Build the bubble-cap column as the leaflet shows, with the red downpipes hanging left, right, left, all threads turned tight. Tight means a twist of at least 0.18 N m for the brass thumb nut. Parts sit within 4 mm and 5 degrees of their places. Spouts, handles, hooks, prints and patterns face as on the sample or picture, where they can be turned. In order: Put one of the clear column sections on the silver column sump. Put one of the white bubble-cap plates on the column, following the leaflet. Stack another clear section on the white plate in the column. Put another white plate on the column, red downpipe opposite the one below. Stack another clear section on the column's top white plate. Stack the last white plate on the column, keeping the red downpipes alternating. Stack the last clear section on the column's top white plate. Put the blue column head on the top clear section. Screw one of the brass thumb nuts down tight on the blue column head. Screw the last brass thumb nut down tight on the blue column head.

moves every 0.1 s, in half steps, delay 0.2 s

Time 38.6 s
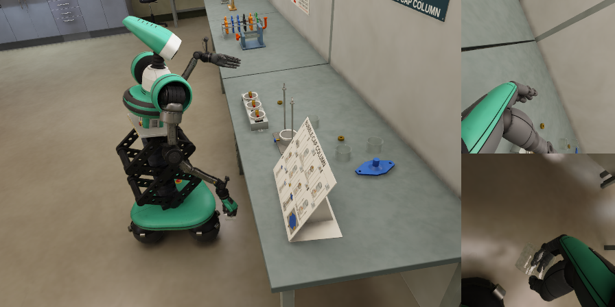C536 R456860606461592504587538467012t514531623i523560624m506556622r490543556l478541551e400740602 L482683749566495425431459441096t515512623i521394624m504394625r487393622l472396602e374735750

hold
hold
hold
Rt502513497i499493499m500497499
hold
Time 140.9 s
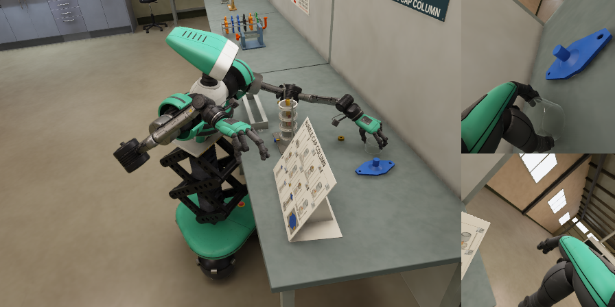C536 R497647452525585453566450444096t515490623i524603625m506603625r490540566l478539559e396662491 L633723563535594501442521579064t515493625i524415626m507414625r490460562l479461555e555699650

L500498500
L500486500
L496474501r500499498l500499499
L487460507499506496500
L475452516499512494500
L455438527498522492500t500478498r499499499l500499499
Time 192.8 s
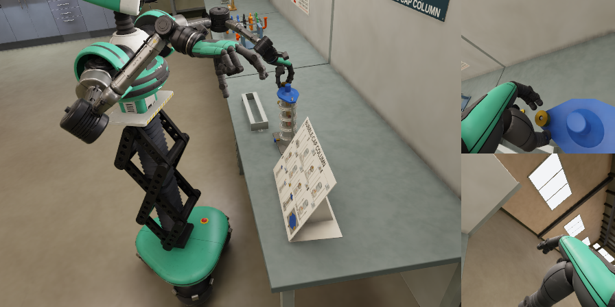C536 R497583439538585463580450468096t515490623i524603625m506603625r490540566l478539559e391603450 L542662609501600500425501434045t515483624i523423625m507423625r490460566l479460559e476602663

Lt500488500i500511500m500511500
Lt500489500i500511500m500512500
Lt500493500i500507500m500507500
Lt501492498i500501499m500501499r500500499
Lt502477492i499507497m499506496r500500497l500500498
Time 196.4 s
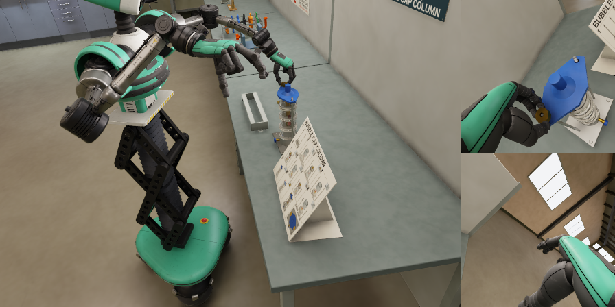C536 R497583439538585463580450468096t515490623i524603625m506603625r490540566l478539559e391602450 L543662610501600501409501541008t505461620i525434625m506442623r490457556l478458551e462602681

L490498501500506500500t514493500i497515496m499510496
L488498501500534502500t513496500i498513496m499509496
L488498501500564502500t511499502i498512497m499509497e500498500
L490500501500582502500t510506505i499510498m500506498e509500493
L488500499502588500500t509509506i499509498m500505499
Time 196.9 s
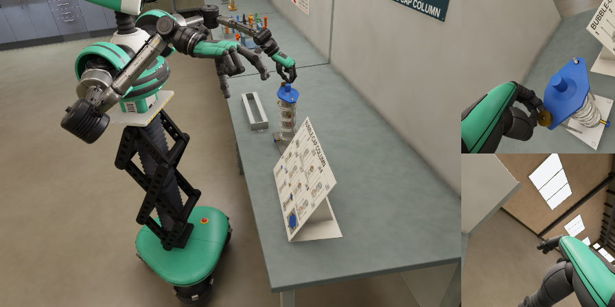C536 R498583439538585463580450468096t515490623i524603625m506603625r490540566l478539559e391602450 L544662609502600500416501554000t506447616i524438626m506442624r490457556l478458551e462602681

L486502497502586500500t508511506i499508498m499503499
L482502496500562502500t507511505i499508498m499502499r500500501
L482506500500530504500t507510504i499508498r500501502l501501502
L484508503t507509503i499507498m500500499r500501503l501501503
Li500507498r500501504l501501503
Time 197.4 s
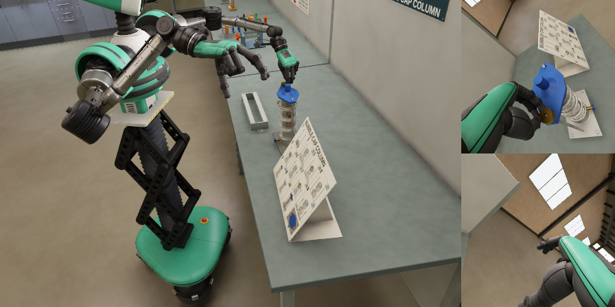C536 R498583439538585463580450468096t515490623i524603625m506603625r490540566l478539559e391603450 L545661609504600499463502593001t508455621i524435627m506443625r490457556l478458551e466604677

Lt507509503r500501504l500501503
Li500505498m500499500
Lt507515504i500500499m500493501r500501503l501501502
Lt507522504i500492499m500485501r500501503l501501503
Lt506525504i500489499m500483501r500501503l500501504
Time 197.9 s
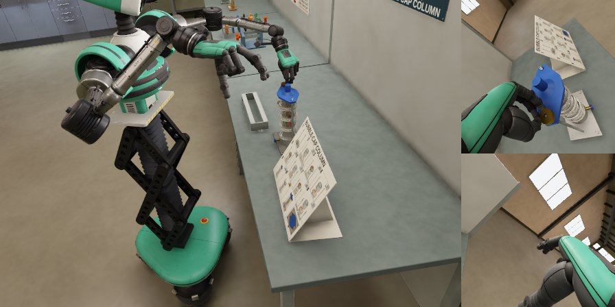C536 R498583439538585463580450468096t515490623i524603625m506603625r490540566l478539559e391603450 L545661609503600499464502593003t508457620i524435626m506442625r490459562l478460556e466604677

L488508503500502504500t508522502i499490499m500488500r500500502l500500502
Lt503510500r500500502l500500501
Lt501503500
Li501500500l500500501
Lt500499500i500501500
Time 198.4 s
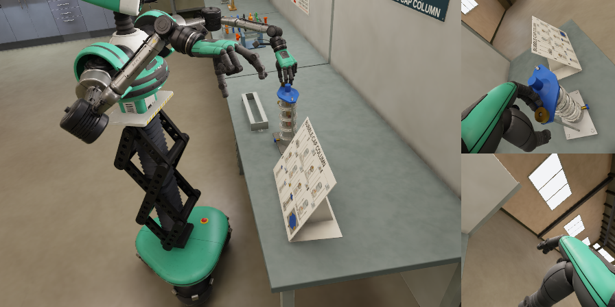C536 R497583439538585463580450468096t515490623i524603625m506603625r490540566l478539559e391603450 L542662610502600499465501594045t515484624i523423625m506424626r490460565l479461559e466604677

hold
L498498502500490500500
L498500502502468500500
L500500500502444500500
L500500500500426500500
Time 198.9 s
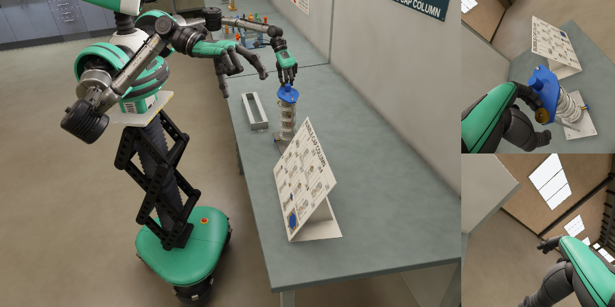C536 R497583439538585463580450468096t515490623i524603625m506603625r490540566l478539559e391603450 L542662609501600499461501592044t515483624i523424625m506424625r490460566l478461560e465604679

L498498500498418500500
L498498498498414500500
L500498498500412500500
L500500498500408502500
L502500500500400502500
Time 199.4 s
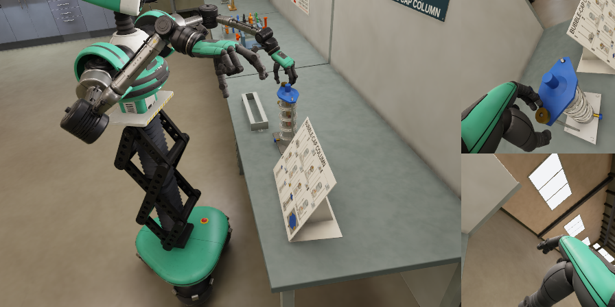C536 R497583439538585463580450468096t515490623i524603625m506603625r490540566l478539559e391603450 L542662610501600500413501549044t515483624i523424625m506424625r490460566l478461560e462601681

L502500500500394500500
L502500500502392500500
L500500498502398500500
L500500500502414502500
L500502500502440502500e530500450
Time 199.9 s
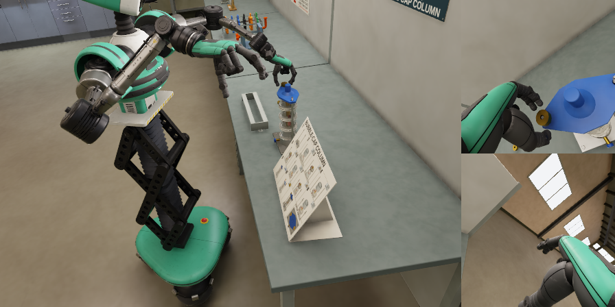C536 R497583439538585463580450468096t515490623i524603625m506603625r490540566l478539559e391603450 L543662609501600499406501465044t515483624i523424625m506424625r490460566l478461560e471603670

L498500502502468502500
hold
L498500502
hold
hold
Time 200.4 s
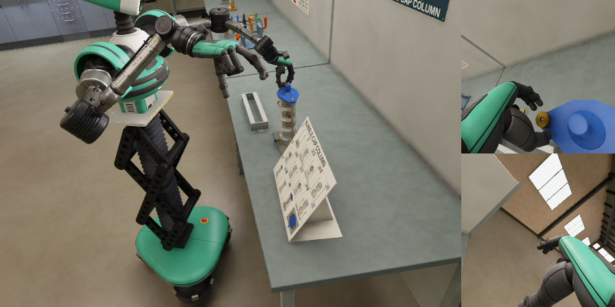C536 R497583439538585463580450468096t515490623i524603625m506603625r490540566l478539559e391602450 L543662609501600500425500434044t515483624i523424625m506424625r490460566l478461560e475603664

hold
L500500498
L500502498
hold
L500500500
hold
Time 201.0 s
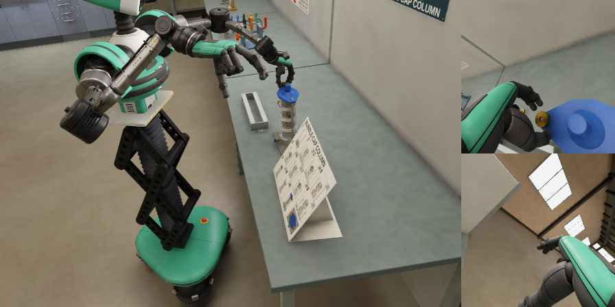C536 R497583439538585463580450468096t515490623i524603625m506603625r490540566l478539559e391602450 L543662609500600500425500434044t515483624i523424625m506424625r490460566l478461560e476603663

hold
Lt500495500i500505500m500505500
L498500498t500490500i500510500m500511500
L496500496t500488500i500511500m500512500
L496500496t500489500i500511500m500511500
Lt500502500i500505500m500506500
Lt501494498i500503499m500504498
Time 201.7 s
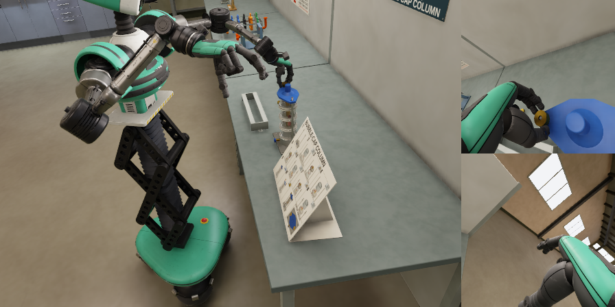C536 R497583439538585463580450468096t515490623i524603625m506603625r490540566l478539559e391602450 L542662608500600500425500434024t515474625i524434626m506435626r490460566l478461560e476603663

Lt502476492i498510496m500511494r500500498l501500498
L498500498500504500500t504461483i497517493m499517490r500500497l501500497
L498498500500526500500t505458480i497520492m499520490
L500498500500554500500t506459480i498521492r500500497l501500497
L500498500500582500500m499520490r500500497
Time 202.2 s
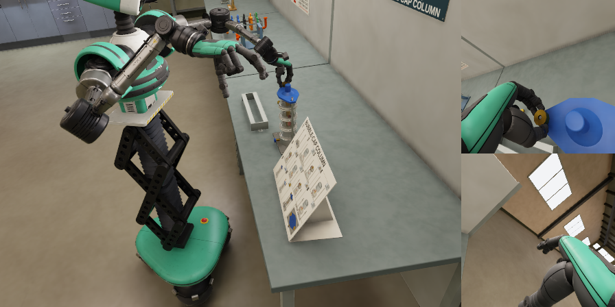C536 R497583439538585463580450468096t515490623i524603625m506603625r490540566l478539559e391602450 L542662608500600500421500439020t515471624i523436625m506437625r490460564l479461557e475603665

L500498500498600500500l501500498e450492570
L502498498498596498500t499461481m499518491r500500497l500500498
L502496496498578498500t494463483m500514493l500500498
L501496494498546498500t489465484m500511495r500500497l500500498
Lt485468486i496521492m500507496l500499498
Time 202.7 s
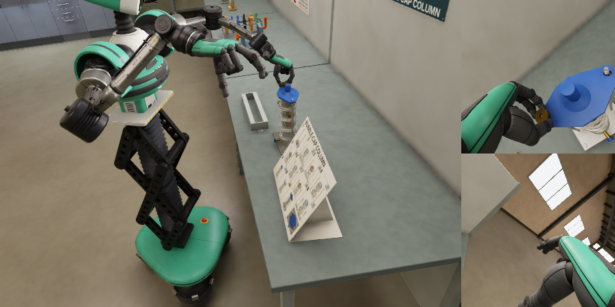C536 R497583440538585463580450468096t515490623i524603625m506603625r490540566l478539559e391602450 L542663610501600500400501506015t529469623i525435625m506444623r491460560l479461554e465602678

Lt482472488i496518494m501506497r499499498
L501496494500502500500t480475490i496516495m501505498
Lt479477491m502504498l500499499
Lt480479492m502504498r500499499
Lt491489497i499509497m501502498
Lt500499500i501500500m499500500r500500501l500501501
Lt500500499i500499500m499499500r500501501
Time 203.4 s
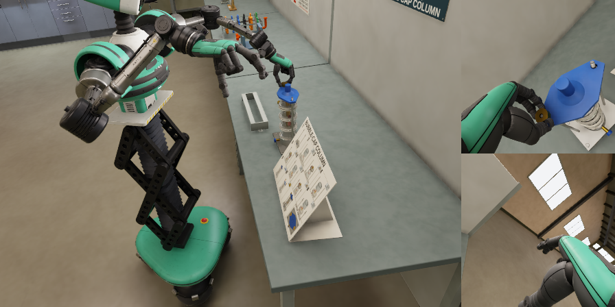C536 R497583439538585463580450468096t515490623i524603625m506603625r490540566l478539559e391602450 L542662610501600500401501514016t529470623i525434626m504443624r490459557l478459551e464602679

Lt499501500i500498500m500498500
Lt498501500i500498500m500497500
Lt499502500i500497500m500496500
L499498494t493509501i500493500m501486501r500500502l501500502
Lt489516501i499489500m501479501r500500504l500500503
Lt489515501i499488500m503477500r500501504
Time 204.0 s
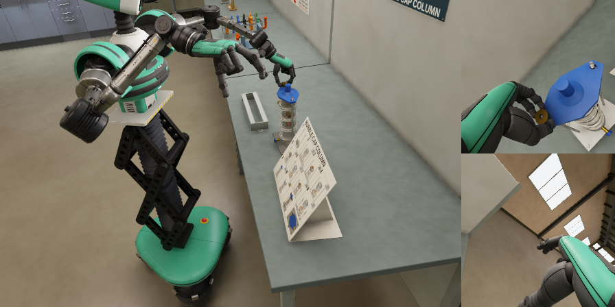C536 R497583439538585463580450468096t515490623i524603625m506603625r490540566l478539559e391602450 L543662609501600500401501515026t528473623i525429626m504437624r490460558l478460553e464602679

Lt492509500i499493499m502488500r500500505
L500500502m501497500r500500504l501500502
Lm500502501r500499503
Lt499500500r500500502
Lt499500500l500500502
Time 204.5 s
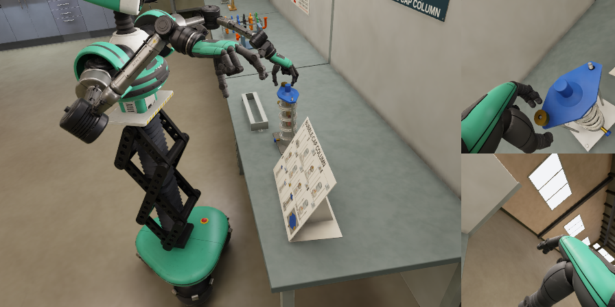C536 R497583439538585463580450468096t515490623i524603625m506603625r490540566l478539559e391602450 L542662609501600500401501515055t516488624i524419625m506418625r490460565l479460557e464602679

L500492500r500500501
L500480500l500500502
L501478506
L505490516500498500500
L509514537500494500500l500501501
L515538560500492500500
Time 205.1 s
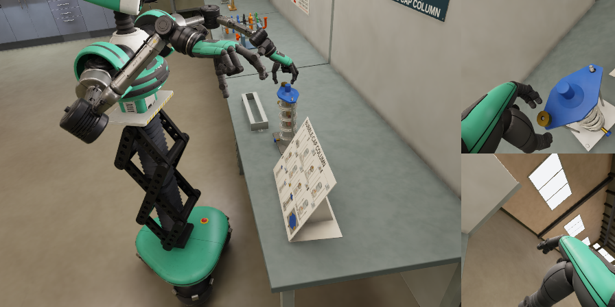C536 R497583439538585463580450468096t515490623i524603625m506603625r490540566l478539559e391602450 L543659609501600500401501515054t515488624i524418625m506418626r490460566l479460559e464602680

L517558578502490500500
L520566588500488500500
L520570592500486500500
L520572594500484498500e485508513
L518572594502484498500
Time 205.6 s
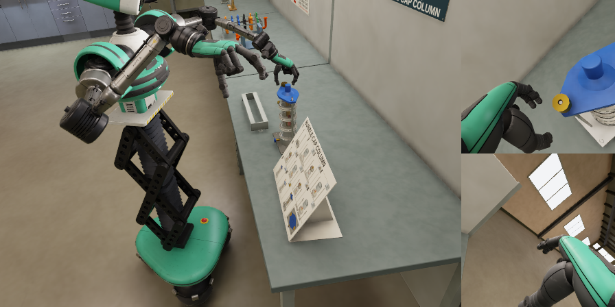C536 R497583439538585463580450468096t515490623i524603625m506603625r490540566l478539559e391602450 L547671626501600500400501506054t515488624i524418625m506418626r490460566l478461560e459605684

L516570594502484498500
L510572595502480500500
L504570597500474500500
L496570596500470500500
L490570595502464498500
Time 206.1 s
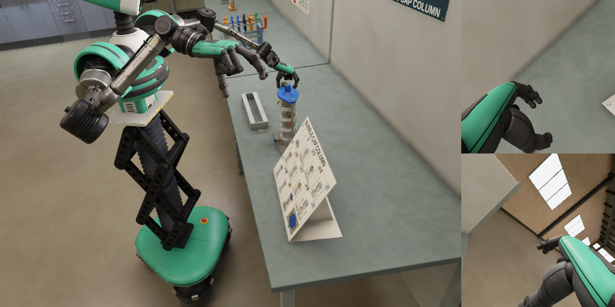C536 R497583439538585463580450468096t515490623i524603625m506603625r490540566l478539559e391602450 L551689650501600501400501491054t515488624i524418625m506418626r490460566l478461560e457608686

L486570593502460498500
L486572593500460500500
L488570591498460500500
L488564589498462500500e514522483
L489552575500468500500
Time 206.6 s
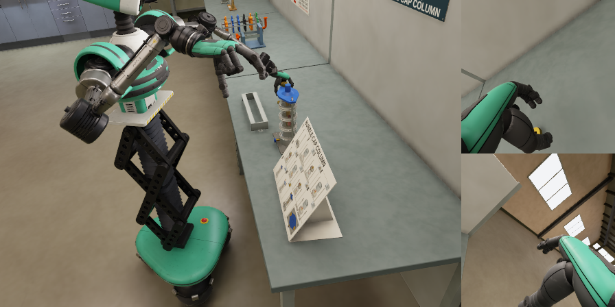C536 R497583439538585463580450468096t515490623i524603625m506603625r490540566l478539559e391602450 L548708674500600501408501460054t515488624i524418625m506418626r490460566l478461560e457614684

L493534556500476500500
L495520532500486500500
L497506514
hold
hold
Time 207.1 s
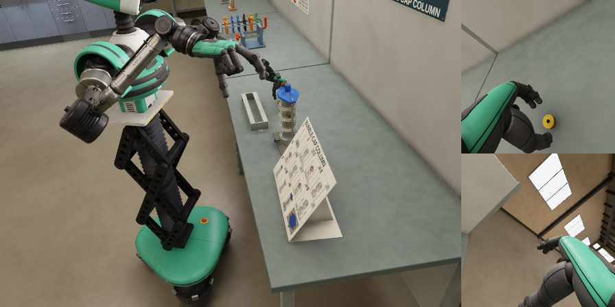C536 R497583439538585463580450468096t515490623i524603625m506603625r490540566l478539559e391602450 L546718688500600499419500441054t515488624i524418625m506418626r490460566l478461560e459618682

hold
L500514500t500495500i500505500m500505499
L500528498t500489499m500506499r500500499l501500499
L498540498t500498500i500502500m500502499r499500500l501500500
L500538500500498498500t500495500i500503500m500503500r500500499
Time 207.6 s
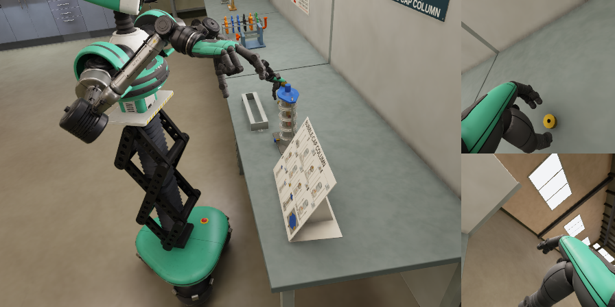C536 R497583439538585463580450468096t515490623i524603625m506603625r490540566l478539559e391602450 L546721688500600500419500441046t515483624i524422625m506422625r490460566l479461560e459619680

L500534500t500502501i500501501m500500501r500500501
L500524500
L500512500
Lt500501500
hold
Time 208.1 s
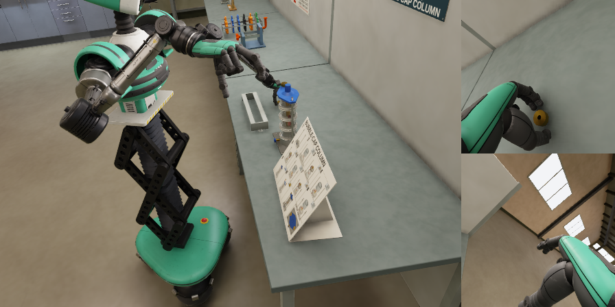C536 R497583439538585463580450468096t515490623i524603625m506603625r490540566l478539559e391602450 L546728688501600500420501440044t515482625i524423626m506423626r490460567l479461560e461624676

L498500500
hold
hold
Lt500494500i500507500m500506500
Lt500488500i500513500m500512500
Lt500496499i500503499m500502499r500500499l500500499
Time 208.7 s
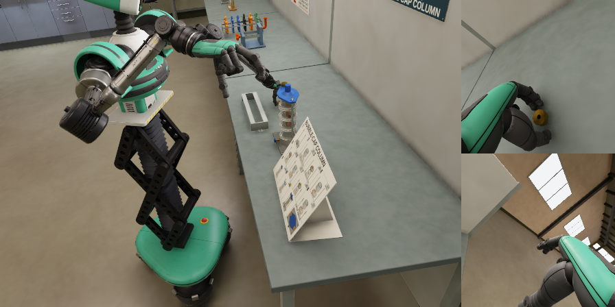C536 R497583439538585463580450468096t515490623i524603625m506603625r490540566l478539559e391602450 L546728688501600500420501440042t515482625i524425626m506424626r490460567l479461560e461624676

Lt500491498i499504498m500504498r500500497l500499498
Lt500497500i500503500m500504500r500500499l500499500
Lt500498500i500504500m500504500r500500501l500500501
Lt500504501i500498501m500504501
Lt500498500i500500499m500500499
